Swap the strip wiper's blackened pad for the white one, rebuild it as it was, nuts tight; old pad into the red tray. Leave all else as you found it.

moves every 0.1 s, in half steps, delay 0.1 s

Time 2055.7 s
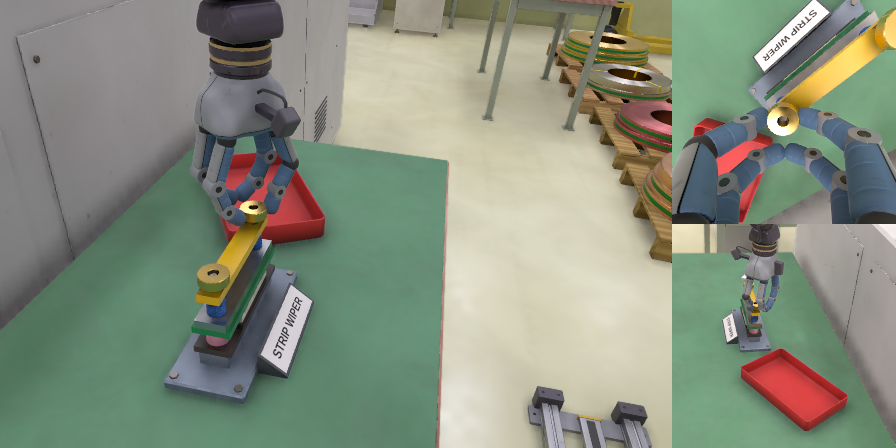C533 R480576378500600500440500420023t519480646i518519646m482507642r482494642e536458325

R492500483502380500500i501484494
R500500482502380500500i501483494
R500500484500386502500i502484494
R500500486500404500500t499512496i502484494
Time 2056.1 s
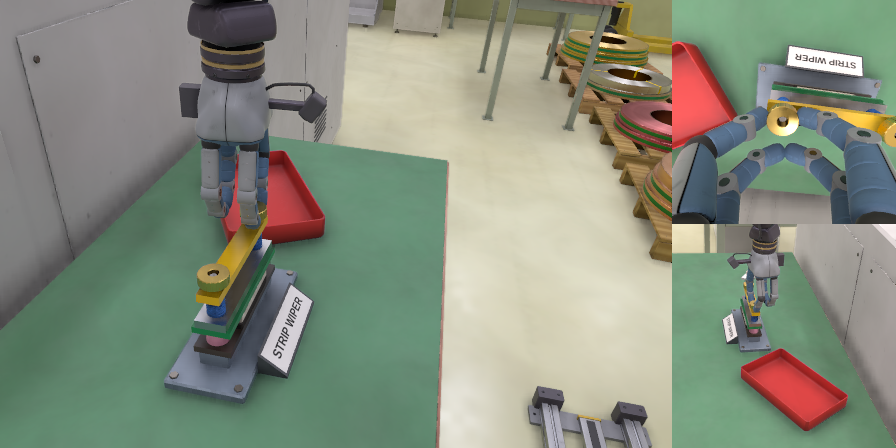C533 R479576376500600500508500400024t519479646i518519646m482507642r482494642e535458324

R505500489500428500500i502484494
R503500494500460500500i502483494
R502500498500484500500i502483494
Ri502484494
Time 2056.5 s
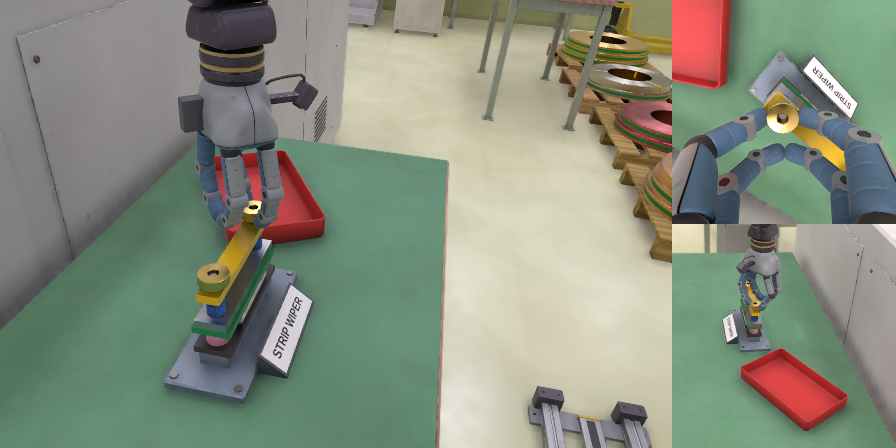C533 R480576373500600500557500418024t519480646i518519646m482507642r482494642e536457322

Ri502484494
Rt499509497i501488496
R500500500500506500500t500503499i501496499m500499500r500501500
R498500502500514500500t500499500i500501500m500501500r500499500
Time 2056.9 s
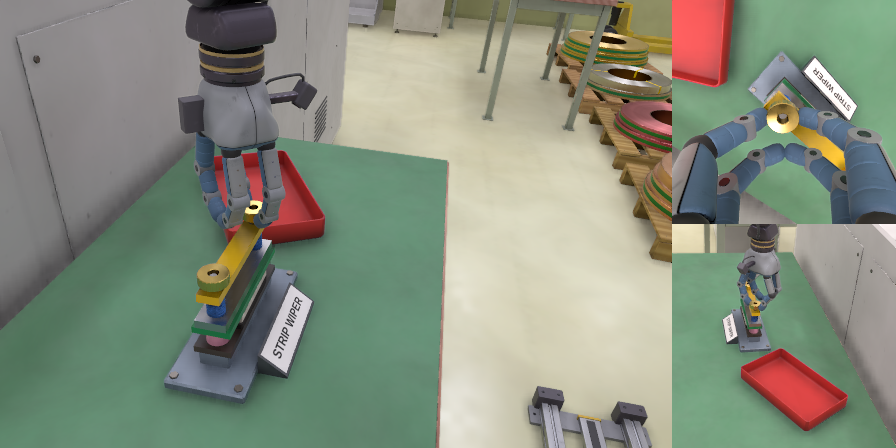C533 R480576373500600500557500418024t519479646i518520646m482507642r482493642e536457322

R498500504500528500500
R497500506500544500500t500499500i500501500m500501500r500499500
R497500510500572500500m500501500r500498500
R498500514500596500500t500497500i500503500m500503500r500497500
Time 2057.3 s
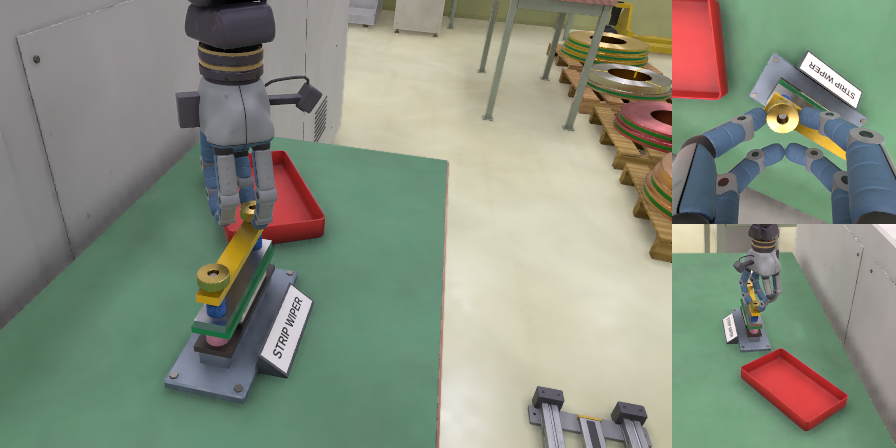C533 R479576375500600500529500404029t519477647i518522646m482508642r482492642e535457323

R500500516498610500500t500493500i500507500m500511502r500489502
R502500516498614500500m500515503r500484503
R506500517498614500500t500497500i500504500m500515503r500485503
R508500515500612500500m500511503r500489503
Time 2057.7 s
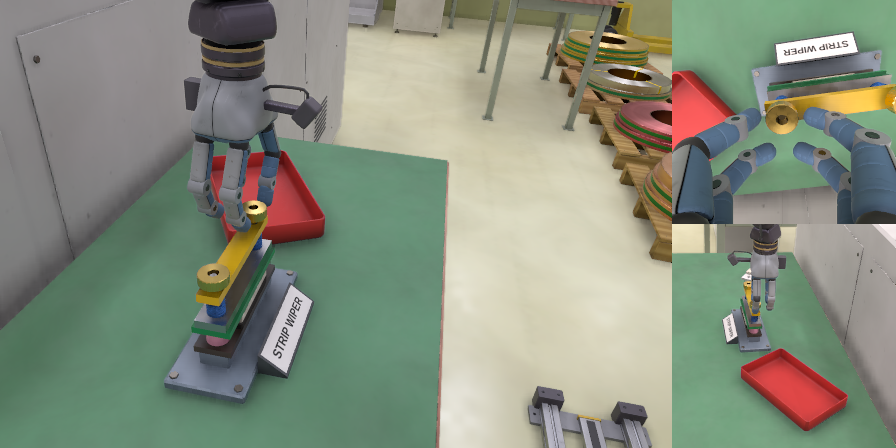C533 R479576377500600500462500408040t519471647i518527646m482519644r482481644e535458324

R512500513500612500500r500494502
R513500509500614498500
R517500508498614500500r500498500
R517502504498612500500m500501500
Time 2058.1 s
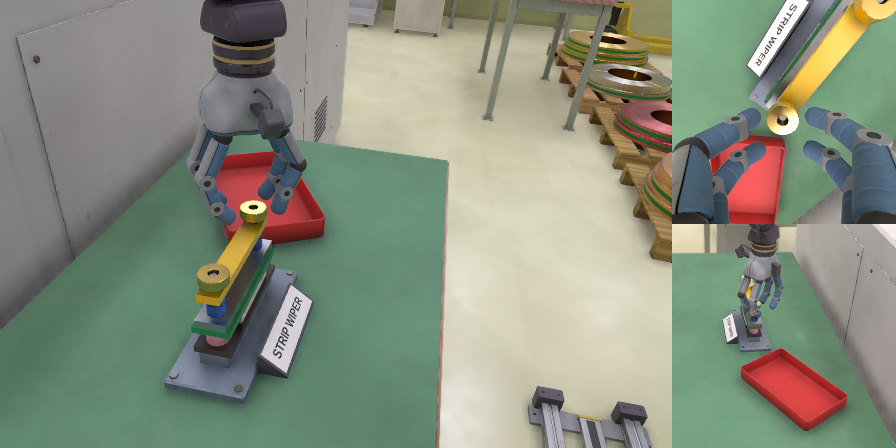C533 R482576380500600500404500472040t519471647i518528646m482527647r482473647e536458326

R518500500498612500500r500499500
R516500498500614498500
R515500494500614500500
R515500490500614500500
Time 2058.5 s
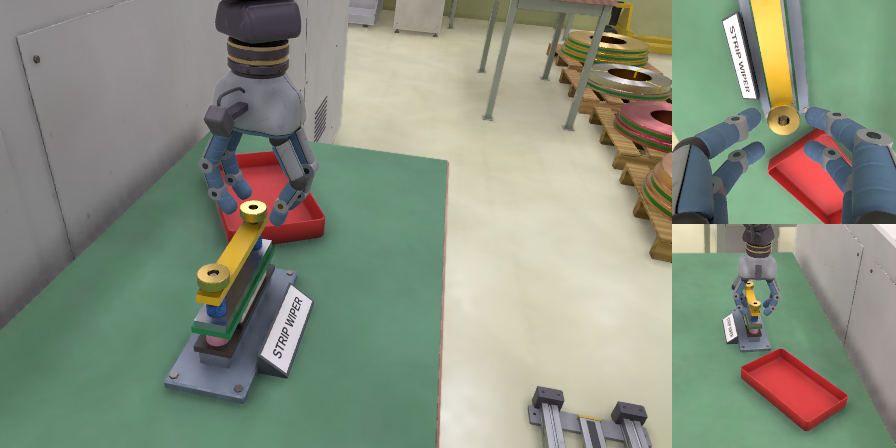C533 R485576380500600500413500549040t519471647i518528646m482528647r482472646e538457325

R513500488498614500500
R509500489498606500500
R505502491500568500500
R504500496500528500500
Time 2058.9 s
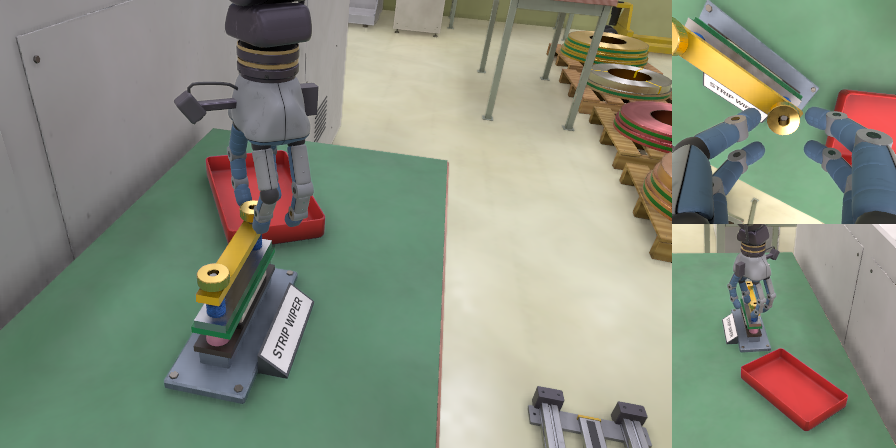C533 R487576377500600500463500593040t519471647i518528646m482528647r482472646e540456324

hold
hold
Rt499502500i500499500m500498500r500502500
Rt499505500i500495500m500495500r500505500
Rt500508500
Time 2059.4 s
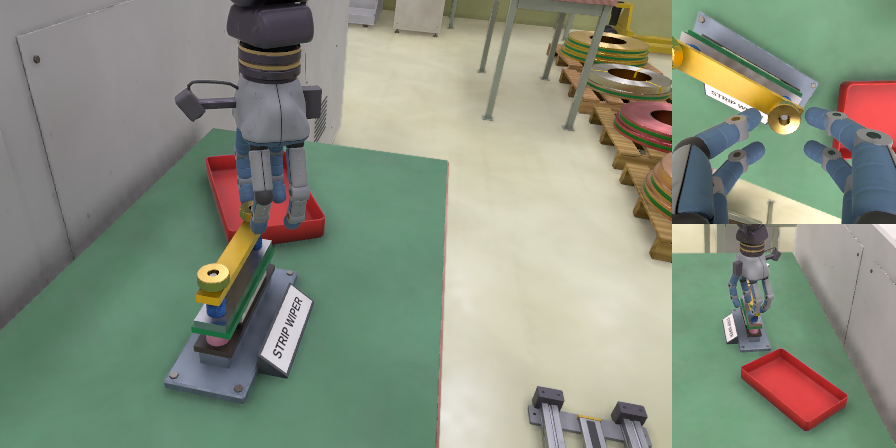C533 R488576377500600500465500594037t518473647i518527646m482526647r482474646e540456324

Rt500505500m500495500r500505500
Rt500505500i500495500m500495500r500505500
Rt500504500m500495500r500505500
Rt500501500i500499500m500499500r500501500
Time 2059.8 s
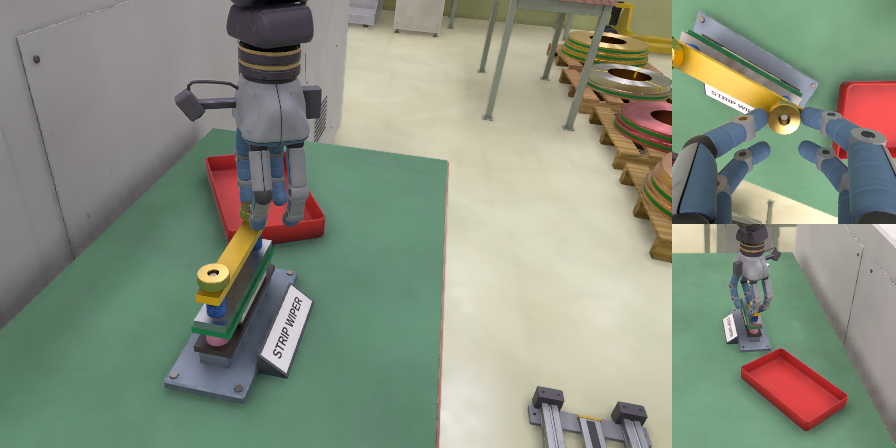C533 R488576377500600500465500594027t518479647i518522647m482520647r482480646e540456324

Rt500504498i500494498m500495498r500505498
Rt500509497i500487496m500489496r500510496
Rt500512495i500483494m500485494r500515494
R500500500500498500500t500511496r500511496
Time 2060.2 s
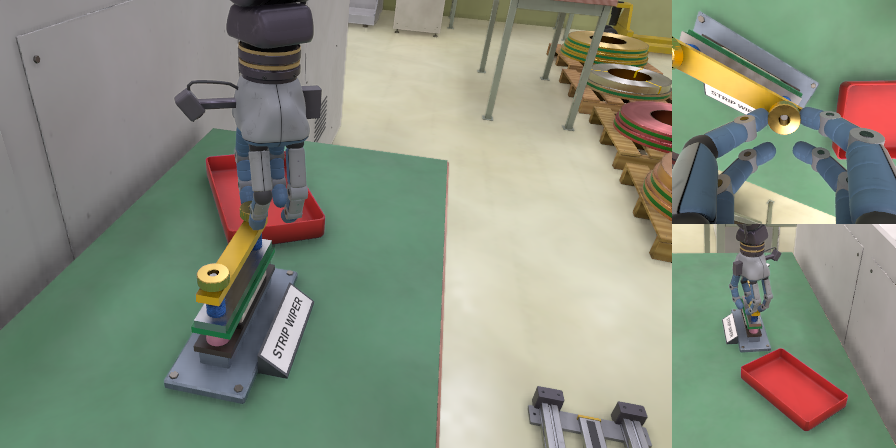C533 R488576377500600500465500594025t518480646i518521646m482511643r482488643e540456324

R498498500500490500500t500513496i500482494m500492498r500508498
R498498502500478500500t500512496m500497499
R497500506500458500500
R495500509500440500500t500511496i500484494m500498499r500502499
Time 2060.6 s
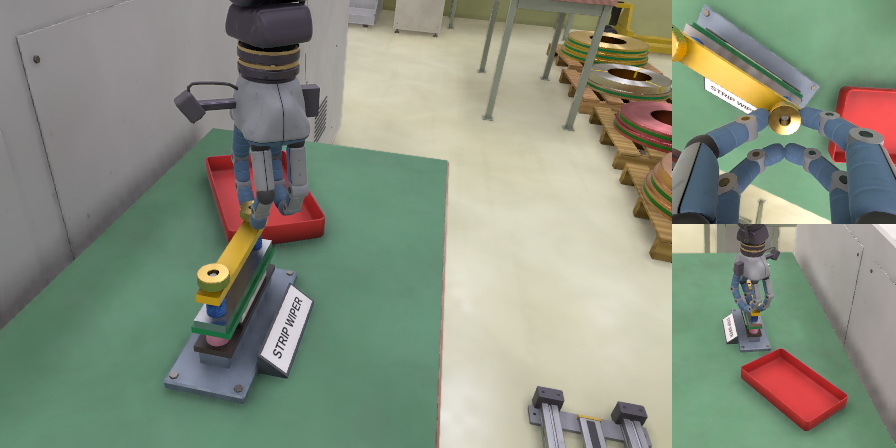C533 R487576378500600500451500587024t519481646i518521646m482507642r482493642e540456324

R491498509502414500500t500510497i500486495m500500501r500499500
R487498510502396500500t499509497i500488496m500501501
R485500508500386500500t499508498i500488497m500502501r500498501
R485500508500382500500t499507498i500490497m500503501r500498501
